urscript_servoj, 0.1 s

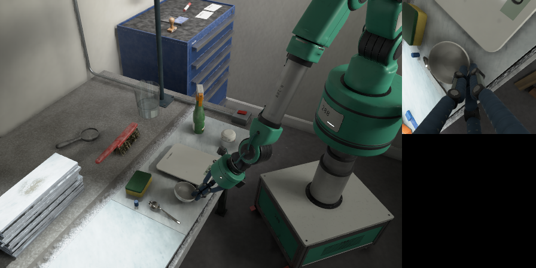R joints -21 27 48 79 -93 25 -16, 801 165 33, 53 -25 -81, -74 -61 -29, 6. Torso joints 159. Camera 1057 869 944, -27 -72 -64, -95 32 3
servoj([-0.3707, 0.4767, 0.8447, 1.3850, -1.6164, 0.4400, -0.2834])
rq_move(244)
set_torso([0.159])

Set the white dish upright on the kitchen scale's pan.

servoj([-0.3711, 0.4718, 0.8421, 1.3899, -1.6136, 0.4410, -0.2866])
rq_move(255)
